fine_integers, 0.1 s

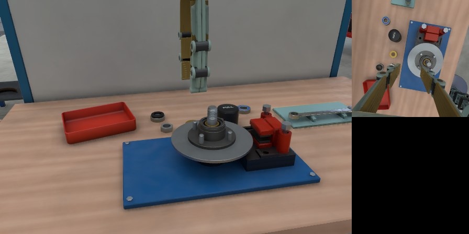R 716 -432 182, 2 0 -100, -100 -4 -2, 69. Camera 144 -305 372, 89 -14 -44, -16 -99 -3
71602,-43154,18230,-22608,21621,-241,6877

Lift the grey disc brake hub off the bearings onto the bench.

67116,-44885,17830,-22438,22030,-69,6891
